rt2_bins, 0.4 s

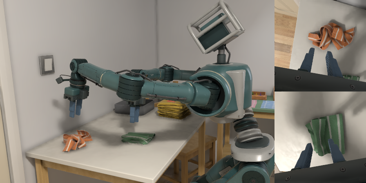R 393 169 873, 0 21 -98, 7 -97 -21, 40. L 579 365 940, 20 1 -98, 0 -100 -1, 29. Base. Camera -162 1244 1237, 44 -88 -19, -90 -44 -4

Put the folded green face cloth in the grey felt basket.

0 126 121 121 118 127 126 172 128 128 128 128 128 128 187 128 128 128
